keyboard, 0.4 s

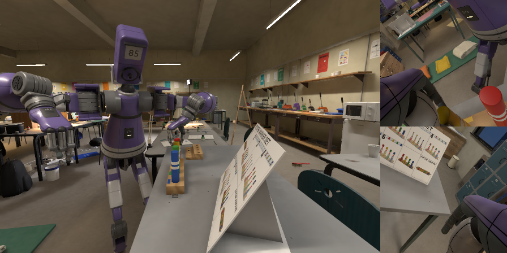R -356 146 455, 0 100 0, 85 0 -53, 24, tips 16 19 125, 15 74 126, 6 43 74, -10 41 66. L -72 205 813, 3 100 3, 98 -3 20, 15, tips 16 -25 124, 15 -66 125, 6 -45 63, -11 -43 56. Base. Camera 1181, 0 15 99, 100 1 0

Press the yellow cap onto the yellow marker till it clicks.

R> x1 L> f12 x15 thumb 0 -8 -3 index 2 8 -3
